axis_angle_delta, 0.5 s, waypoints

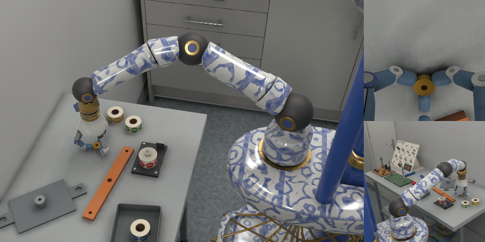R 648 80 2, 0 0 -100, -93 -36 -1, 25, tips 0 -20 133, 17 10 133, -18 11 133. Base. Camera 159 975 1152, 16 -67 -73, -98 -21 -1

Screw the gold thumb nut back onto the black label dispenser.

position: 0.0 0.0 1.0; rotation: 0.18 -0.59 0.79 0.1; gripper: 0.8; thumb: 0.0 0.6 -0.4; index: -0.9 -0.5 -0.7; middle: 1.0 -0.6 -0.7
base: 0.0 0.0 0.0
